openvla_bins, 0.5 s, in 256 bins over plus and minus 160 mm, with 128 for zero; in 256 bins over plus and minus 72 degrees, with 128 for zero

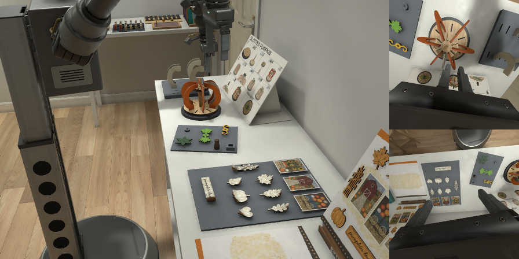R 63 -228 1119, 2 88 48, -29 -46 84, 110. L 55 -265 1710, 3 88 48, -13 -48 87, 17. Base. Camera 783, -2 -88 -48

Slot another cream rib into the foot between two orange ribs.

128 128 128 128 128 128 255 59 87 203 128 127 127 47 128 128 128
